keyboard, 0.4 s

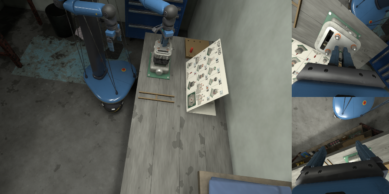R -127 853 895, 10 99 -4, 37 0 93, 94. L 184 834 906, 0 100 0, -30 0 95, 15. Base. Camera 1046, 7 86 51, 100 -8 0

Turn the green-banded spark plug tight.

L> a1 e49 x5
